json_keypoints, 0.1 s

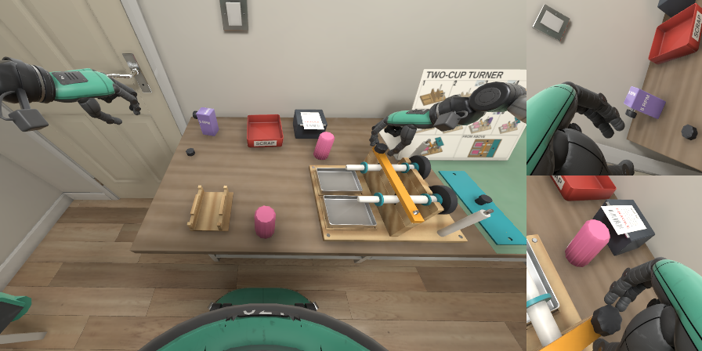R 518 -360 135, 1 1 -100, 84 54 1, 38, tips 15 20 125, 24 73 126, 6 73 125, -10 40 66, -22 39 59. L 520 349 242, 41 7 -91, -68 69 -25, 32, tips 15 -23 124, 23 -70 125, 6 -70 125, -10 -40 66, -22 -39 59. Base. Head 0 46. Camera 123 0 494, 62 0 -78, 0 -100 0
{"right": {"points": [517.3, -361.3, 255.5, 493.8, -375.9, 135.1, 543.1, -344.6, 135.8], "thumb": [15.0, 19.8, 124.7], "index": [23.6, 73.1, 125.6], "middle": [6.1, 73.3, 125.0], "ring": [-9.6, 39.9, 66.1], "little": [-21.7, 38.8, 59.1]}, "left": {"points": [470.9, 340.6, 351.1, 502.2, 367.0, 235.4, 537.5, 331.2, 248.4], "thumb": [14.9, -23.3, 123.8], "index": [23.4, -70.2, 125.2], "middle": [6.5, -70.3, 124.9], "ring": [-9.7, -39.9, 66.1], "little": [-21.6, -39.3, 59.3]}, "base": [0.0, 0.0, 0.000], "head": [0.000, 0.800]}

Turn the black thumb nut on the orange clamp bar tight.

{"right": {"points": [517.6, -360.5, 255.4, 503.6, -384.6, 135.1, 534.9, -335.4, 135.7], "thumb": [14.8, 19.5, 124.8], "index": [23.6, 73.0, 125.7], "middle": [6.0, 73.4, 125.0], "ring": [-9.6, 39.9, 65.7], "little": [-21.4, 38.9, 58.7]}, "left": {"points": [471.0, 340.5, 351.2, 502.3, 367.0, 235.4, 537.6, 331.1, 248.4], "thumb": [15.0, -23.1, 123.8], "index": [23.4, -69.9, 125.1], "middle": [6.6, -69.6, 124.9], "ring": [-9.7, -39.9, 66.2], "little": [-21.4, -39.3, 59.0]}, "base": [-0.1, -0.1, 0.000]}
